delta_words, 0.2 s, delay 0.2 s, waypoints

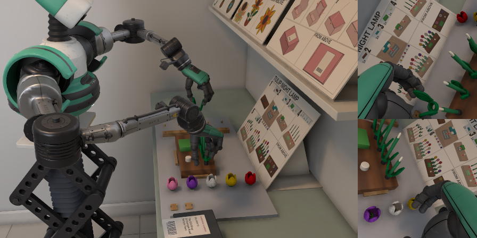R 60 568 998, 0 100 0, 65 0 76, 47, tips 15 16 125, 24 77 125, 6 78 126, -10 40 66, -21 39 59. L 63 520 1350, 6 99 12, -91 0 43, 36, tips 15 -19 125, 24 -71 126, 6 -70 125, -10 -42 58, -22 -41 52. Base. Camera 723, -1 40 91, 100 2 0

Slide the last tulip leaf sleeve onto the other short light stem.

R left 1 open 1t501500500i500500500m500501500r500500500l500501499 L right 0 cw 1 close 15t501492499i500505499m500503499r500500500l501501501 B500500500
